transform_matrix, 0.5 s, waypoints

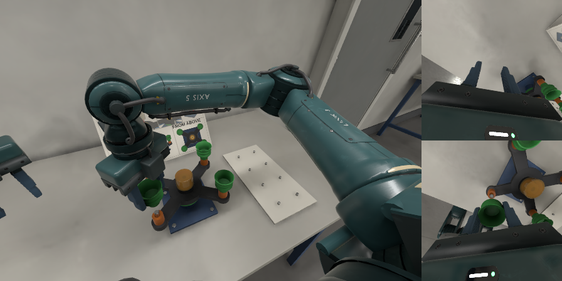R 350 -9 201, -1 0 -100, 63 -77 0, 48. L 440 233 203, 0 0 -100, 50 -87 0, 44. Base. Camera 108 -36 494, 73 -33 -60, -42 -91 0
right matrix: 0.773 0.634 -0.006 0.350 0.634 -0.773 -0.001 -0.009 -0.005 -0.003 -1.000 0.201; gripper: 0.048
left matrix: 0.867 0.498 0.000 0.440 0.498 -0.867 0.001 0.233 0.001 -0.001 -1.000 0.203; gripper: 0.044
base: 0.000 0.000 0.000

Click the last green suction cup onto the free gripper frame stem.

right matrix: 0.773 0.634 -0.006 0.354 0.634 -0.773 -0.001 -0.006 -0.006 -0.003 -1.000 0.166; gripper: 0.036
left matrix: 0.867 0.498 0.000 0.440 0.498 -0.867 0.002 0.233 0.001 -0.002 -1.000 0.203
